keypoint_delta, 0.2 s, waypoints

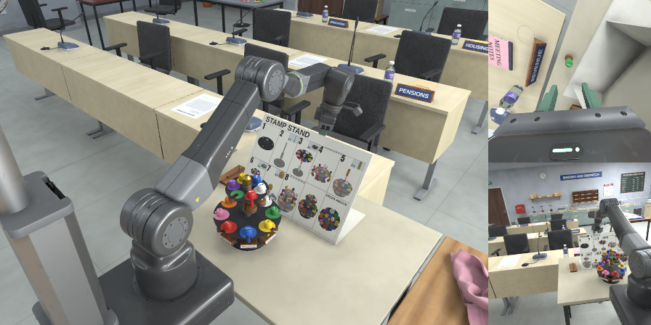R 262 659 1142, -18 98 4, -25 0 -97, 48. Base. Camera 850, -1 55 83, 100 2 0

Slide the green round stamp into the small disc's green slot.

R504562499491498503490498503 B500500500
